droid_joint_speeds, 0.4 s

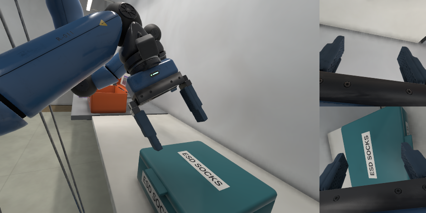R joints -38 -15 141 -40 -110 -75, 364 -164 185, 49 -38 -78, -87 -17 -47, 94. L joints 2 4 134 -6 -111 7, 483 248 221, 45 10 -89, -21 98 1, 94. Torso joints 679. Base. Camera 238 -407 286, 31 92 -23, 95 -29 13

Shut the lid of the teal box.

done
